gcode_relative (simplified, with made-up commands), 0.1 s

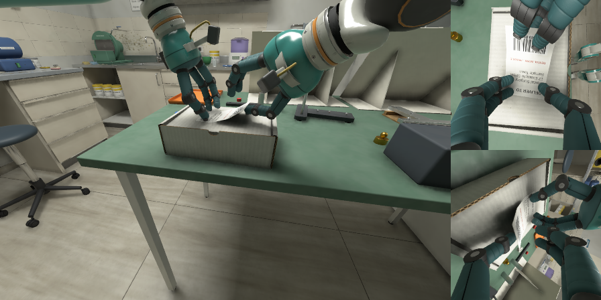R 530 -37 119, 64 52 -57, 22 59 78, 30, tips 0 -24 145, 12 23 147, -12 23 146. L 558 39 92, 0 -39 -92, -97 23 -10, 39, tips 0 29 146, 12 -28 146, -12 -28 146. Base. Head 0 32. Camera 196 0 201, 85 0 -52, 0 -100 0

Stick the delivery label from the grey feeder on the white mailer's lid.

T1 G91 G1 X0.0 Y0.0 Z0.0 A0.0 B0.0 C0.0 S30.2
T2 G91 G1 X0.0 Y0.0 Z0.0 A0.0 B0.0 C0.0 S44.8
